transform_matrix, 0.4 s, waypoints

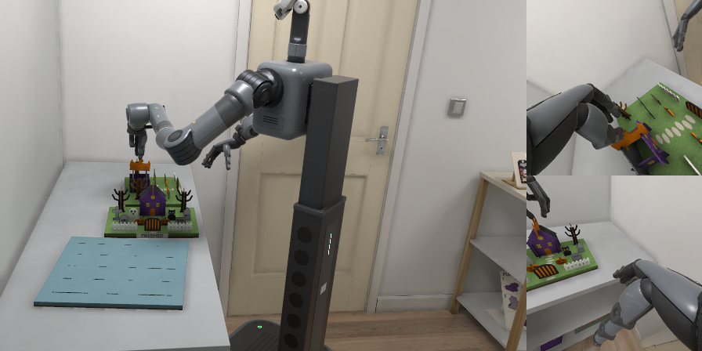R 429 -110 78, -10 52 -85, 99 2 -10, 96, tips 17 -13 122, 29 106 123, 6 107 125, -18 107 121. L 570 202 159, 6 -5 -100, -70 71 -8, 19, tips 18 -30 123, 25 -66 125, 6 -65 124, -13 -40 66. Base. Camera -810 1639 764, 47 -82 -32, -85 -52 9
right matrix: 0.035 0.995 -0.098 0.429 0.853 0.022 0.522 -0.110 0.521 -0.102 -0.848 0.078; gripper: 0.096; thumb: 0.017 -0.013 0.122; index: 0.029 0.106 0.123; middle: 0.006 0.107 0.125; ring: -0.018 0.107 0.121
left matrix: -0.708 -0.704 0.063 0.570 -0.707 0.706 -0.047 0.202 -0.012 -0.078 -0.997 0.159; gripper: 0.019; thumb: 0.018 -0.030 0.123; index: 0.025 -0.066 0.125; middle: 0.006 -0.065 0.124; ring: -0.013 -0.040 0.066
base: 0.000 0.000 0.000

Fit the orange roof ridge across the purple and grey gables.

right matrix: 0.037 0.994 -0.099 0.431 0.854 0.020 0.520 -0.110 0.519 -0.104 -0.849 0.078
left matrix: -0.707 -0.704 0.061 0.572 -0.707 0.706 -0.048 0.203 -0.009 -0.077 -0.997 0.157; gripper: 0.024; thumb: 0.017 -0.025 0.125; ring: -0.013 -0.040 0.067
